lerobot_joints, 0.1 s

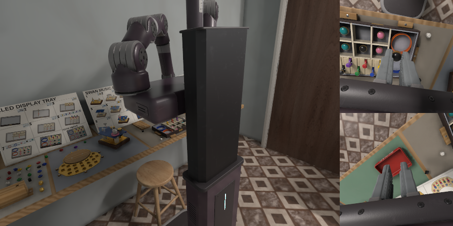R joints 50 17 47 104 -2 12 -23, 253 -420 176, 0 -1 -100, 42 91 -1, 18. L joints -55 55 13 97 0 23 54, 275 -116 116, -7 10 -99, 1 100 10, 17. Torso joints 895. Base. Camera -497 439 497, 76 -54 -36, -61 -79 -7
{"right_j1.pos": 49.9, "right_j2.pos": 17.4, "right_j3.pos": 46.8, "right_j4.pos": 103.5, "right_j5.pos": -1.6, "right_j6.pos": 11.7, "right_j7.pos": -23.4, "right_grip.pos": 19, "left_j1.pos": -54.8, "left_j2.pos": 54.8, "left_j3.pos": 12.6, "left_j4.pos": 96.7, "left_j5.pos": 0.2, "left_j6.pos": 22.6, "left_j7.pos": 54.4, "left_grip.pos": 18, "t1.pos": 895.2, "forward.pos": 0.0, "left.pos": 0.0, "turn_left.pos": 0.0}

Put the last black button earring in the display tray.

{"right_j1.pos": 49.9, "right_j2.pos": 17.4, "right_j3.pos": 46.8, "right_j4.pos": 103.5, "right_j5.pos": -1.4, "right_j6.pos": 11.8, "right_j7.pos": -23.6, "right_grip.pos": 19, "left_j1.pos": -59.4, "left_j2.pos": 61.1, "left_j3.pos": 11.6, "left_j4.pos": 89.1, "left_j5.pos": 1.0, "left_j6.pos": 20.7, "left_j7.pos": 59.3, "left_grip.pos": 10, "t1.pos": 895.2, "forward.pos": 0.0, "left.pos": -0.1, "turn_left.pos": 0.0}
